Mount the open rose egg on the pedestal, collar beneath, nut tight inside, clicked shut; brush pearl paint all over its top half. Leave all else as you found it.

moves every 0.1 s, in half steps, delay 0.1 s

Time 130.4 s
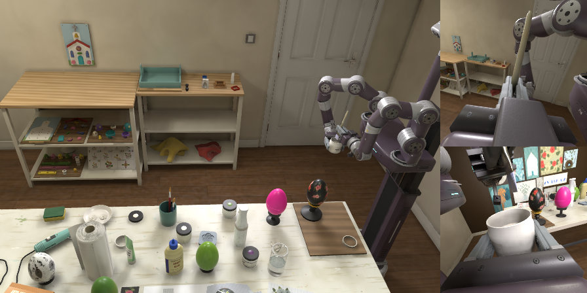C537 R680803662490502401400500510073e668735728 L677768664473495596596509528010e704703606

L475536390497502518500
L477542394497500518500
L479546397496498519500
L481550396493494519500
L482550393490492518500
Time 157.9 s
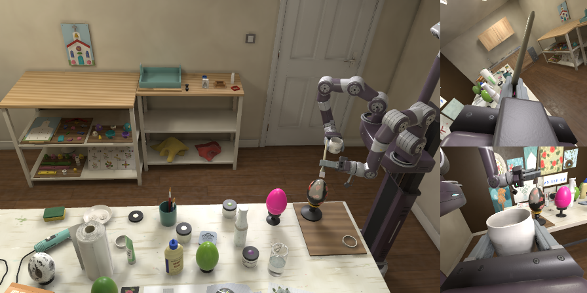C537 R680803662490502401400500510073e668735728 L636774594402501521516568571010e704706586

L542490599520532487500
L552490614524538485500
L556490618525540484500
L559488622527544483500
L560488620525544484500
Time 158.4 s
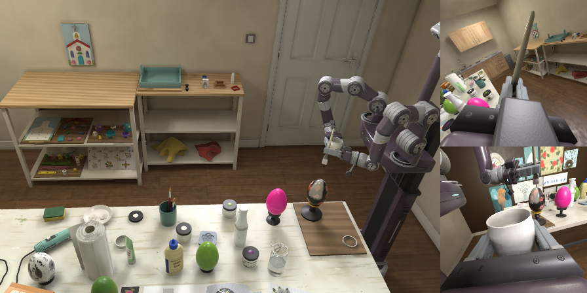C537 R680803662490502400400500510073e668735728 L647772620412506548544551574010e706700594

L563488617524544482500
L566488619523546480500
L567486616523546480500
L570488614522544479500
L572492609521544477500
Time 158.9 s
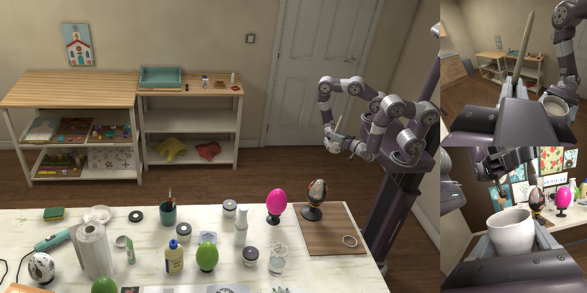C537 R680803662490502401400500510073e668735728 L664769652440505580578524558010e706697605

L568500599521542477500
L551526569517530482500
L529552534510516489500
L512568511
L504572500501502497500
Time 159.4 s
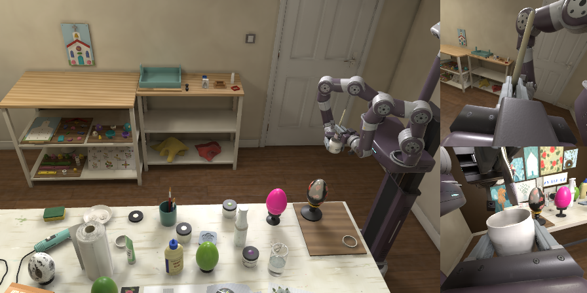C537 R680803662490502401400500510073e668735728 L678774674466499594594501534010e700705618

L502560496
L502542496
L501522497
L498506497
L504500500
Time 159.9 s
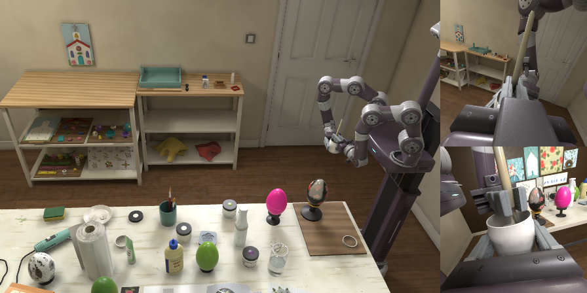C537 R680803662490502401400500510073e668735728 L678788674467499594594500533010e693719620

L514498503
L504498500
L491498494
L497498495
L506496498
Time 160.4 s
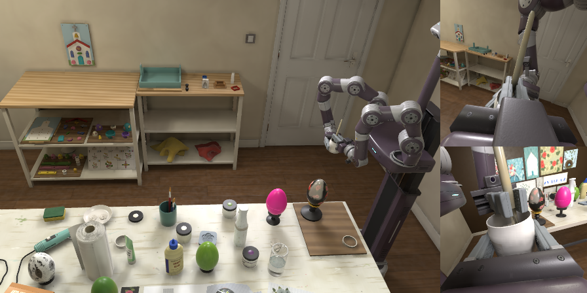C537 R680803662490502401400500510073e668735728 L678788674467500594594500533010e693719620

L507482500
L506466501
L504444500
L500426496501498502500
L483432480498490508500
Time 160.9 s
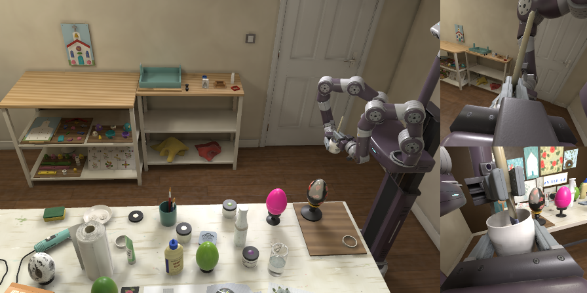C537 R680803662490502400400500510073e668735728 L679781675467500594594500533010e697712620

L460450464494480513500
L435480439489464516500
L418506420486452519500
L414522410483446518500
L419530407483444514500
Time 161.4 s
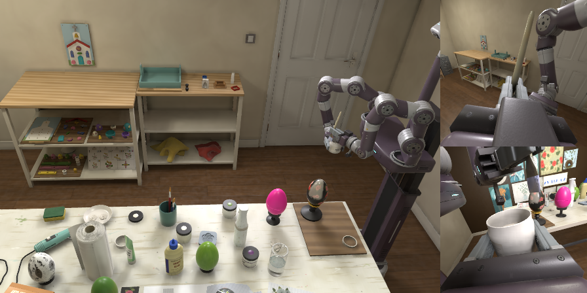C537 R680803662490502401400500510073e668735728 L665771662444502583582515555010e702702612

L427534404481442512500
L429536400480442513500
L434536397479442511500
L438540392479440511500
L447540391479442511500
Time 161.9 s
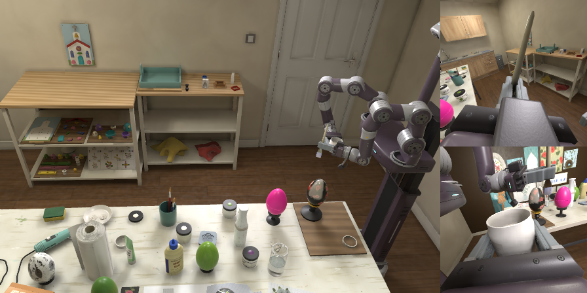C537 R680803662490502401400500510073e668735728 L644781636410504544542536583010e697709610

L457544392479446508500
L473544401484454505500
L488542418489466505500
L497534440494480502500
L504522462
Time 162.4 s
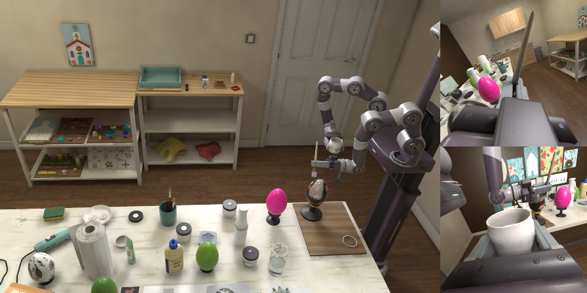C537 R680803662490502401400500510073e668735728 L633792610400500502501552586010e691723609

L506512480
hold
L502500499
hold
L501498497
